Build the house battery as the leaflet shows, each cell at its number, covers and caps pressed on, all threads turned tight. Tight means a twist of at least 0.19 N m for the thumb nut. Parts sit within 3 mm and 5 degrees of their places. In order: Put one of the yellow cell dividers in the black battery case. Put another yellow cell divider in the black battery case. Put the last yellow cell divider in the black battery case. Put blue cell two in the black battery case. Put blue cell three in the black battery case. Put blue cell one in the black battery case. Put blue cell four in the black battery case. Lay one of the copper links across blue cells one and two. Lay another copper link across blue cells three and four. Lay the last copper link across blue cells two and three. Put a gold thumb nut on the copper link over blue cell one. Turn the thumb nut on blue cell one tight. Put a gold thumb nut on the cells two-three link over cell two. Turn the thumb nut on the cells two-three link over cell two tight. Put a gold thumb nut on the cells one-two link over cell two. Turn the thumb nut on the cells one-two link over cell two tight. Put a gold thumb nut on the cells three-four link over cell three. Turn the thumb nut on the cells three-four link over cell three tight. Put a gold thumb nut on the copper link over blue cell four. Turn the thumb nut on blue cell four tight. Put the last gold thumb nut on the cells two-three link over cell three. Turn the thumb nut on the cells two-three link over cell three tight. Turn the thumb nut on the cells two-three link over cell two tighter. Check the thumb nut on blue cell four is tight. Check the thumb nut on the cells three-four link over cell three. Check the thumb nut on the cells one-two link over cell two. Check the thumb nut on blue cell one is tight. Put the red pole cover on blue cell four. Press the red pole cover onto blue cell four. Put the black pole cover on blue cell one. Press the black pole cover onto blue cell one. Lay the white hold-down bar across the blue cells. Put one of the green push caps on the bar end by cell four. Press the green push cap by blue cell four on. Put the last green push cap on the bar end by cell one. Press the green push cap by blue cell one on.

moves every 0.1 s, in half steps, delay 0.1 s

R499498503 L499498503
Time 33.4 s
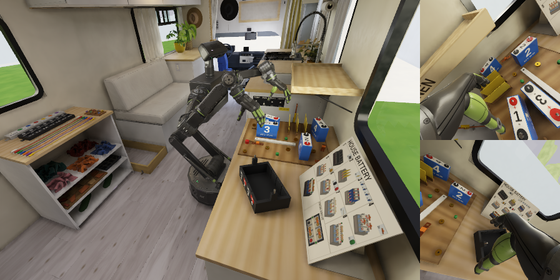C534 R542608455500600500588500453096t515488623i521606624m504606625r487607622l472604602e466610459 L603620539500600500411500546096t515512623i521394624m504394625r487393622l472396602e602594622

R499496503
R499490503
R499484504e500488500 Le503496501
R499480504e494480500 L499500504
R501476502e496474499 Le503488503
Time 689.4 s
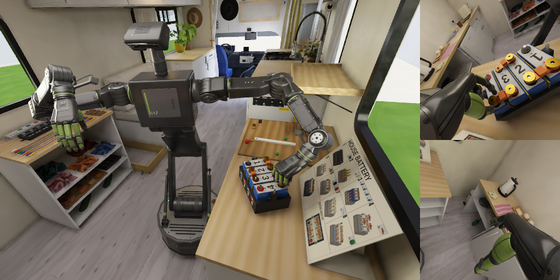C534 R380581395500600500531500405096t515488623i521606624m504606625r487607622l472604602e314572446 L566644389501600500599499517011t507472624i524435625m507456570r490458561l479460557e572566455

Lt509501500i491500500
Lt505493499i496508499
Lt502486497i500514497
Lt502485496i502515496
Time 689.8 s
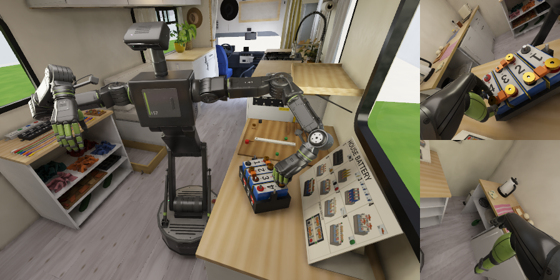C534 R380581395500600500531500405096t515488623i521606624m504606625r487607622l472604602e314572446 L566644389501600500599499517010t515471624i515437625m507456570r490458561l479460557e572566455

Lt498486497
Li503514496
Lt497486497i503514496
Lt497485496i504514495
Lt498484496i504515495
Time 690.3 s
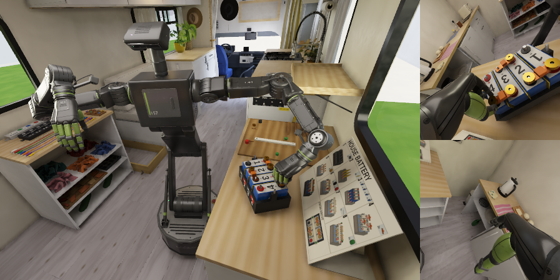C534 R380581395500600500531500405096t515488623i521606624m504606625r487607622l472604602e314572446 L566643389501600500599499517009t513470624i518438625m507456570r490458561l479460557e572566455

Lt498483496i503515495
Lt500483497i501515496
Lt502483497i500515496
Lt503484497i499515495
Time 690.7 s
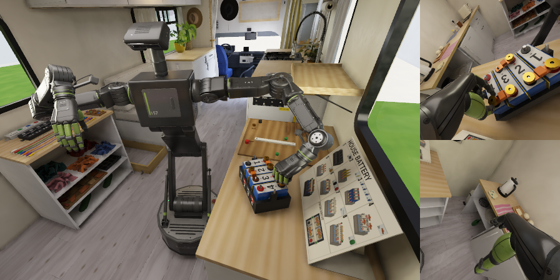C534 R380581395500600500531500405096t515488623i521606624m504606625r487607622l472604602e314572446 L566643389501600500599499517005t506468624i525440626m507456570r490458561l479460557e572566455

Lt496498500i504501500
Lt495501500i504498500
Lt497503500i502497500
Lt503506500i497494500
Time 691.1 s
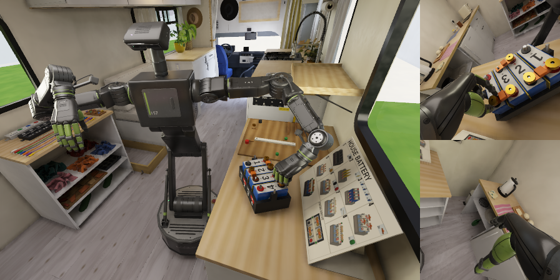C534 R380581395500600500531500405096t515488623i521606624m504606625r487607622l472604602e314572446 L566643389501600500599499517003t501467624i530441625m507456570r490458561l479460557e572566455

L498498505t510507500i491492500
Lt513506500i487493500
Lt511503499i489498499
Lt507496499i495505499
